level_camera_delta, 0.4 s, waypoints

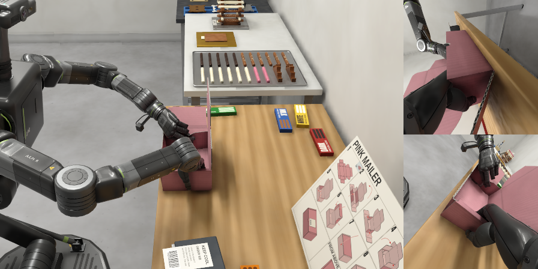R -41 873 1072, 10 99 0, 1 0 100, 4, tips 15 41 122, 21 59 125, 4 60 124, -13 61 121, -28 61 109. L -39 849 1304, 87 49 2, -5 5 100, 0, tips 14 -38 124, 24 -49 125, 7 -50 124, -10 -43 56, -22 -42 51. Base. Camera 896, 0 54 84, 100 0 0

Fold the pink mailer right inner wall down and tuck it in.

R500508499501500465496t504528485i499483493m500495498r500498499l501497499 L501502506502502521500t505464481i494519491m498514491r500500500l500500500 B500500500
